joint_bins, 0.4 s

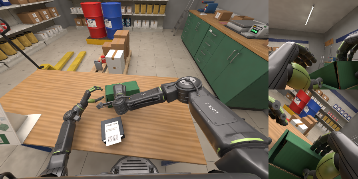R joints 78 4 -108 96 8 -80 104, 516 103 918, 46 7 -88, 87 15 47, 48, tips 16 17 124, 21 79 126, 4 80 125, -12 79 121, -28 76 110. L joints 4 17 9 82 127 -52 -72, 517 218 917, 51 -82 -28, -58 -8 -81, 38, tips 16 -21 124, 21 -74 125, 4 -74 126, -13 -74 122, -27 -75 109. Torso joints 448. Base. Head -1 48. Camera 102 0 1416, 67 -1 -74, -2 -100 0

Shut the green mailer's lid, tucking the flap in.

130 130 136 126 153 136 116 83 127 127 129 128 127 128 129 126 128 128 128 128 128 128 128 120 182 121 162 106 145 172 100 128 128 128 128 128 128 128 128 128 128 128 128 128 128 128 128 128 128 128 128 128
